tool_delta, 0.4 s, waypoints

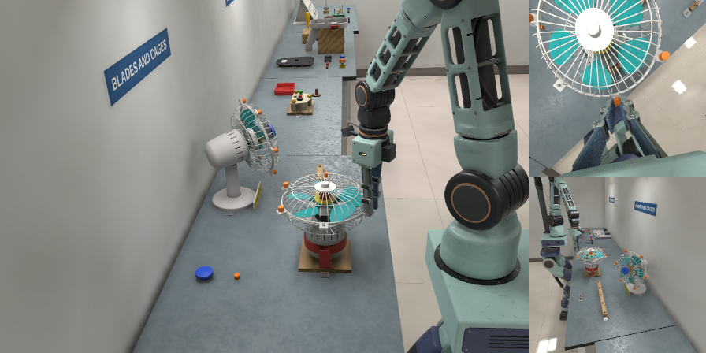R 218 649 1082, 0 100 1, 61 0 79, 14. Base. Camera 863, -3 46 89, 100 6 0

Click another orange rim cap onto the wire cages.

R500500510500500500486 B500501500
